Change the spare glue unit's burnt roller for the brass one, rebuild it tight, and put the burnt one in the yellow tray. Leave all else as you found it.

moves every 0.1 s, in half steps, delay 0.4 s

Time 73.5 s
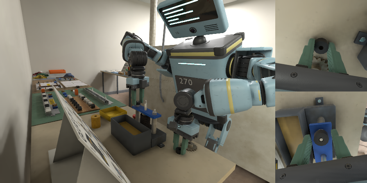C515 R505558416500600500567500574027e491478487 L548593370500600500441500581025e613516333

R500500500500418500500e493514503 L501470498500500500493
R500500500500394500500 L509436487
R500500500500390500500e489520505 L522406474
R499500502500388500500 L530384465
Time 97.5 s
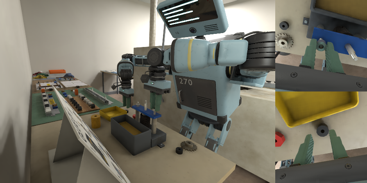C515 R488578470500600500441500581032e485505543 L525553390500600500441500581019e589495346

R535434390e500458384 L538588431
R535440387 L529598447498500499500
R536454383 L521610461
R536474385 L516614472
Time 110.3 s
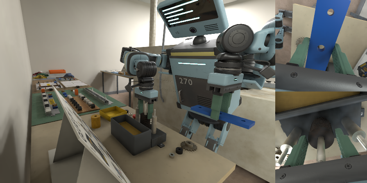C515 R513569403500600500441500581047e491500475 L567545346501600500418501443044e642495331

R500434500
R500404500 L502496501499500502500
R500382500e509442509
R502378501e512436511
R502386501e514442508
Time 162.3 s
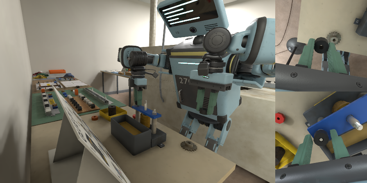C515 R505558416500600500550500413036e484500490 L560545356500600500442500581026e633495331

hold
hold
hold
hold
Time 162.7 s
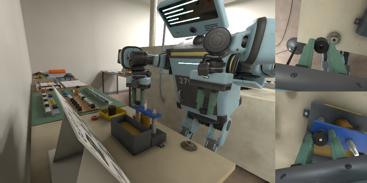C515 R505558416500600500591500459027e484502490 L560545356500600500442500581026e633496331

R501500498498546499500e500490503
R501500498500594500500
R501500498500612500500
R500500500500614500500e501492498
R500500500500614500500
R500500500500614500500e500490503
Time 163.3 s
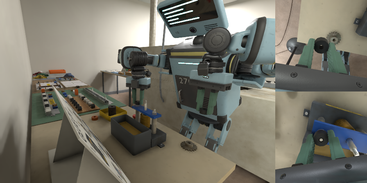C515 R505558416500600500579500439026e484500490 L560545356500600500442500581026e633495331

R500500500500614500500
R500500500500614500500e502488501
R500500500500614500500
R500500500501614498500
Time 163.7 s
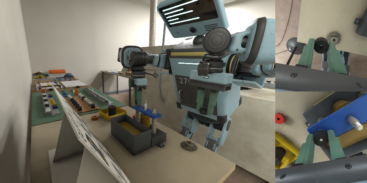C515 R505558416500600500507500400026e484499490 L560545356500600500442500581026e633496331

R500500500501614498500e502488501
R500500500501614498500
R502500501501614498500
R502500501501612498500e503486500
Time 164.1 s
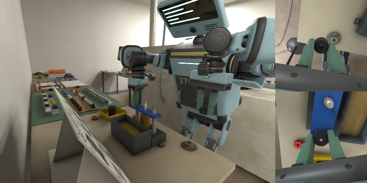C515 R505558416500600500430500428026e485497490 L560545356500600500442500581026e633496331

R502500501501596498500
R502500501501578498500
R502500501501570498500
R502500501500568500500
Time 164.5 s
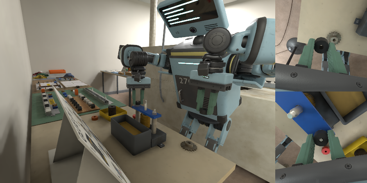C515 R505558416500600500401500515026e485494489 L560545356500600500442500581026e633496331

R501500498500570500500e503490500
R501500498500566500500
R500500500500550500500
R500500500500500500500 L500500500
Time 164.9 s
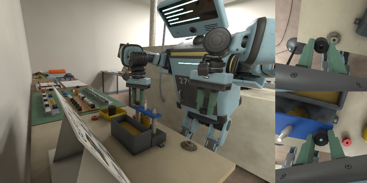C515 R505558416500600500419500559026e486493489 L560545356500600500442500581026e633496331

hold
hold
hold
hold
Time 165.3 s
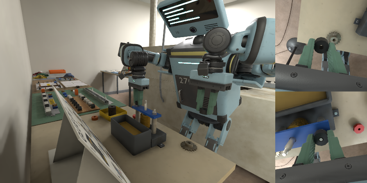C515 R505558416500600500447500585025e486492489 L560545356500600500442500581026e633495331

R500500500500496500514
hold
hold
hold
hold
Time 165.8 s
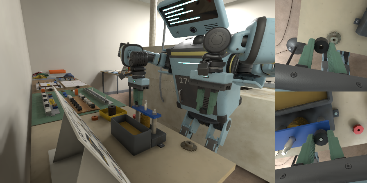C515 R505558416500600500442500581030e486492489 L560545356500600500442500581026e633495331

R500488500 L494500505500478500500
R500466500500500500511 L484500515500442500500
R479462509 L470502528503416500500
R446474523e491488536 L458504541503404500500e450482511
R421492534e488498548 L449506550503398500500e438478514
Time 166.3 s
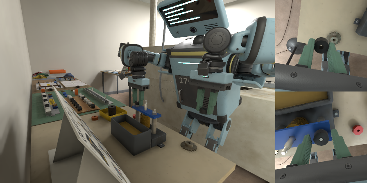C515 R505558416500600500441500581039e486492489 L560545356500600500440500580026e632495331

R410510539e486510549 L444504553503398500500e433472518
R407526539e486522547 L444508553503398500500e433474521
R407534539e487526542 L444510553503396500500e432476530
R409540540e489528539 L446512554503392500500
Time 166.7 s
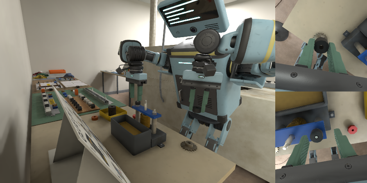C515 R495552420500600500441500581050e485490496 L552546364500600500402500520026e622492333

R410548539e491530533 L444512556503392500500
R413552538e492532524 L443512555502392501500
R413558538500498500500e495534521 L448514548503392500500
R411560537e497534515 L454514543503390500500
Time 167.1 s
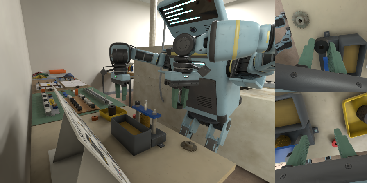C515 R478558428500600500441500581050e482495505 L541548374501600501411501454026e607487339

R417564536e496536505 L464512536503386500500
R421568534e498540499 L477510525501384498500
R436558527e501534496 L486504512501410498500
R455542517 L494500505502456501500
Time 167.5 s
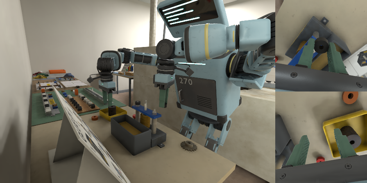C515 R456571437501600500440500580050e480502509 L528551386500600501482501402026e594484347

R476526510
R490510503 L501500498500498500500
hold
hold
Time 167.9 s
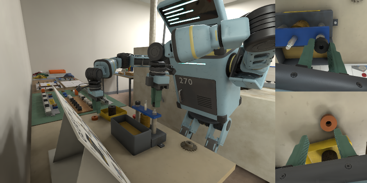C515 R443582443501600500440500580050e480510508 L525552390500600500541500409026e589481351

hold
R502514504 L500508500
R504528505 L500516500
R504538505 L500520500
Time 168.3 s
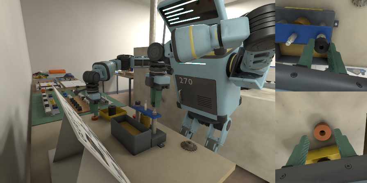C515 R441585444500600500440500580050e480511507 L525552390500600500544500410026e589481351

R500534500 L500516500
R500522500 L500516500
L500518500
L500512500
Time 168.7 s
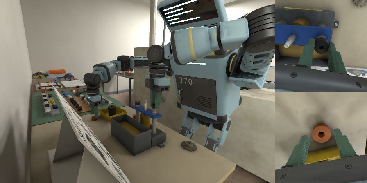C515 R441590445500600500440500580050e480513508 L525555390500600500543500410026e589483350

L502504501
hold
hold
R500500500500500500479 L502502501500548500500
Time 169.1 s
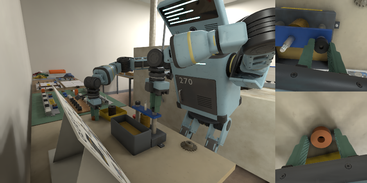C515 R442593445500600500440500580050e480515507 L524558390500600500543500410025e588484350

L502502501498598499500
L502502501497618500500
L502502501497620500500
L502502501497620500500e501512496
R500494500 L502502501496620502500
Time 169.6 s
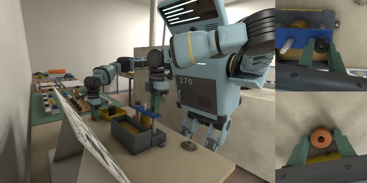C515 R441593445500600500440500580038e480515507 L524558390500600500521500402025e588486350

R504472501 L502502501498620503500
R514442505 L502502501498620503500
R533412512e497446542 L502502501498620503500e500512497
R555396520e501436557 L502502501498620503500
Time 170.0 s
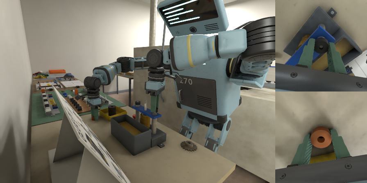C515 R441592445500600500440500580037e480515507 L525558390501600500430501429025e588490349

R572394527500502500500e505440565 L502502501498620503500
R580400529e509448566 L502502501498620503500
R588408532e511456560 L502502501499620502500
R594414534e513464557 L502502501499620502500
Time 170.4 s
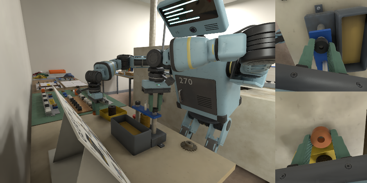C515 R448576447500600500440500580037e480505516 L525558390501600500400501509025e588493348

R596422535e515464551 L502502501499620502500
R591432534501502498500 L502502501499620502500
R573456528501502498500 L502502501499620502500
R551474518 L502502501498612503511
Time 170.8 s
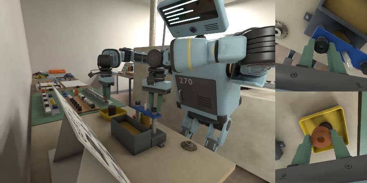C515 R464558453499600500441500580037e482495529 L525558390501600500435501576025e588495347

R527490510 L502502501499570502500
R509496504 L500502500499526502500
hold
L500500500500492500500e502488501
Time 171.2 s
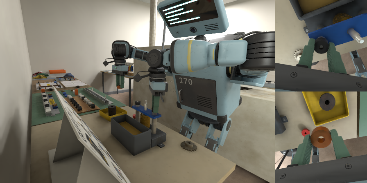C515 R482545459499600500441500581037e485491536 L525558390501600500527499596030e588499346

L500498500500450500500
L500498500501406498500
L500500500503386500500
L498500499503382500500
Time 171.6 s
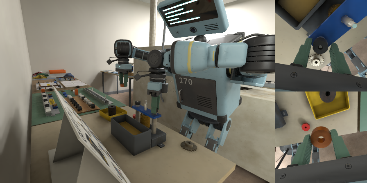C515 R483545460500600500441500581037e485491537 L525559390500600500536500593036e588498346

L498500499501380498500e500486503
L500500500501380498500
L499498502503382500500
L500502500503382500500e500486503
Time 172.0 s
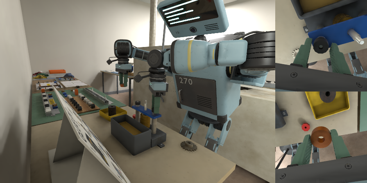C515 R483545460500600500441500581037e485491537 L525558390500600500461500592036e588497347

L500500500503380500500
L500498500503380500500
L500500500503382500500
L500500500501382498500e498482506
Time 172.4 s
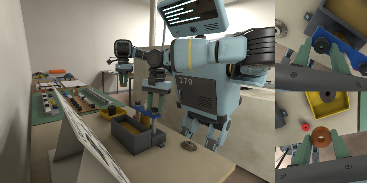C515 R483545460500600500441500581037e485491537 L525558390500600500408500538036e588494347

L499500502501380498500
L499498502503380500500
L500498500503382500500
L501500498503382500500e501482506
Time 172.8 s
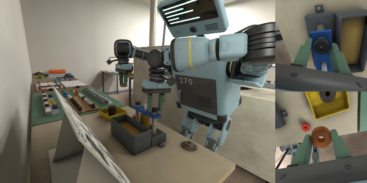C515 R483545460500600500441500581037e485491537 L525558390500600500412500452036e588491348

L500500500501380498500
L500500500501380498500
L500502500503382500500e500480507
L500500500503382500500
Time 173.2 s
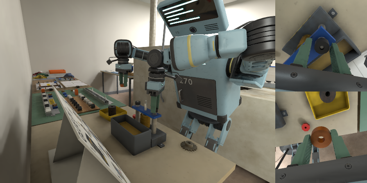C515 R483545460500600500441500581037e485490537 L525558390500600500481500402036e588488349

L500498500503382500500
L500496500501382498500e501472513
L502500501501380498500
L500500500503380500500
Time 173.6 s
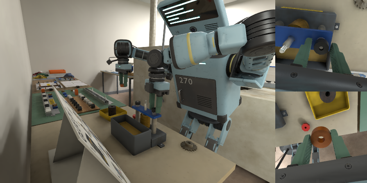C515 R483545460500600500441500581037e485491537 L525558390500600500565500424036e588483351

L500502500503382500500
L500498500503390500500
L500500500501430498500
L500500500501474498500
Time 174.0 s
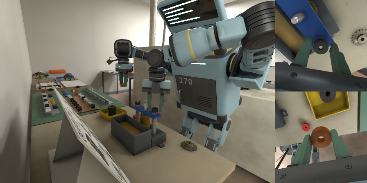C515 R483545460500600500441500581037e485490537 L525558390500600500600500502036e588478353

L500500500500496500500
hold
hold
L500500500500500500480
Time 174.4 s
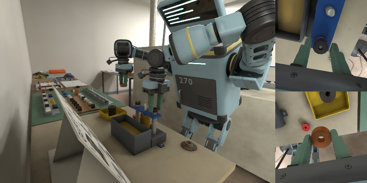C515 R483545460500600500441500581037e485491537 L525558390500600500579500562036e588475355

hold
hold
hold
L502500501500510500500
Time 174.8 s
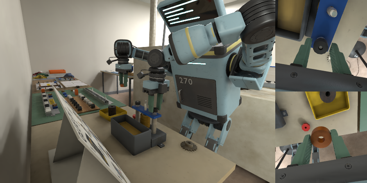C515 R483545460500600500441500581037e485491537 L525558390500600500579500562027e588475355

L502500501500550500500
L502500501498594499500e501514491
L502500501497614500500
L500500500497618500500
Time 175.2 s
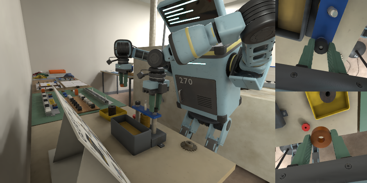C515 R483545460500600500441500581037e485491537 L525558390500600500580500560025e588476355

L500500500498620503500
L500500500498620503500
L500500500498618503500e501518491
L500500500498620503500
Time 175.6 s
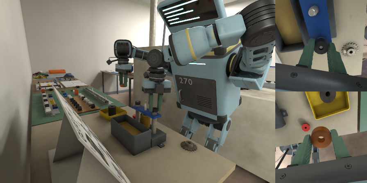C515 R483545460500600500441500581037e485491537 L525558390501600500600499498025e588480353

L500500500498620503500
L499500502499618504500
L499500502500618503500e502512494
L499500502499620502500
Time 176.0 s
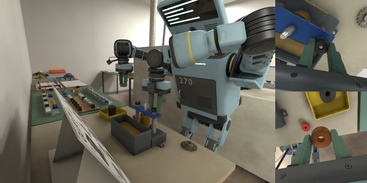C515 R483545460500600500441500581037e485491537 L525558390501600500552499415025e588485350

L499500502499620502500
L499500502499618502500
L500500503498618503500
R500500500 L500500503498620503500e504510495
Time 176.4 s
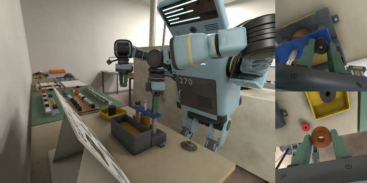C515 R483545460500600500441500581037e485491537 L525558390501600500478500402025e588488349

L500500503498620503500
L500500503498620503500
L500502503498620503500
L500502503498618503500e502506497
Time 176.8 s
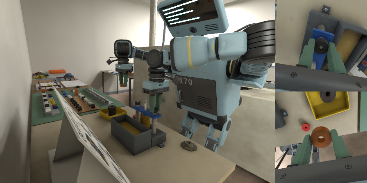C515 R483545460500600500441500581037e485491537 L525558390501600500411501455025e588492348

L500502503498618503500
L500502503498620503500
L502502501499620502500
L502502501499620502500
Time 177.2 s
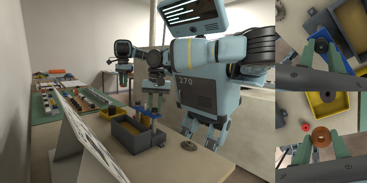C515 R483545460500600500441500581037e485491537 L525558390501600500414501551025e588495347

L502502501499620502500e502506497
L502502501499610502511
L502502501499570502500
L502500501499526502500
